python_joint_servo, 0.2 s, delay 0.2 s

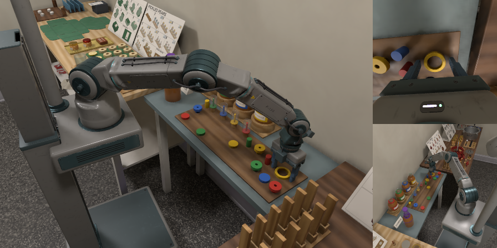R joints 47 73 22 59 -27 52 -30, 597 -393 24, 1 -1 -100, 13 -99 1, 74. Torso joints 553. Base. Camera -25 -903 816, 34 72 -61, 90 -44 -2
arm.servo_j([0.813, 1.267, 0.386, 1.037, -0.475, 0.908, -0.523])
arm.gripper.move(0.074)
torso.move(0.553)
base.move(0.000, 0.000, 0.000)

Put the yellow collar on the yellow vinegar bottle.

arm.servo_j([0.813, 1.265, 0.385, 1.042, -0.475, 0.904, -0.521])
arm.gripper.move(0.034)
